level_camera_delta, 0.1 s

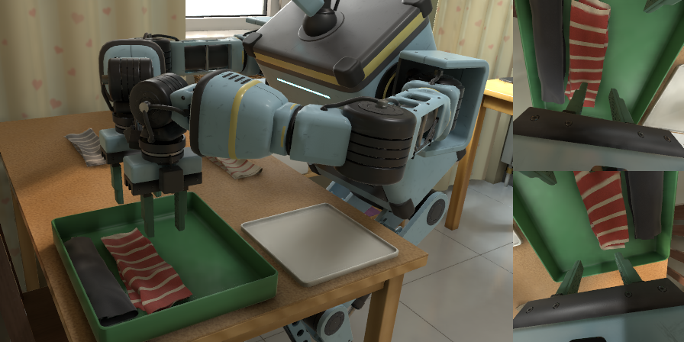R -194 414 834, 1 100 0, -87 1 -49, 59. L -128 416 724, 0 100 0, 87 0 49, 40. Base. Camera 506, 2 40 92, 100 -5 0

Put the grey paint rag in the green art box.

R500500501500500500500 L500500501500500500500 B497475485
